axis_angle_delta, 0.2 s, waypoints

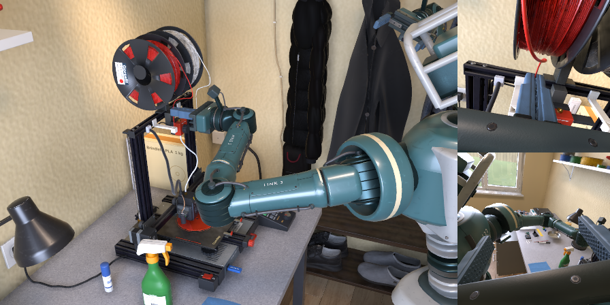R 341 -57 1450, -47 88 -7, 81 46 37, 110. L 558 493 1254, 71 70 0, 70 -71 -1, 1. Camera -634 774 1733, 84 -31 -45, -36 -93 -3

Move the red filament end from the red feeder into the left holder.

right position: 0.1 -0.1 0.0; rotation: 0.30 0.95 0.02 0.1
left position: -1.0 1.3 -0.4; rotation: 0.94 0.22 0.27 0.4; gripper: 0.0
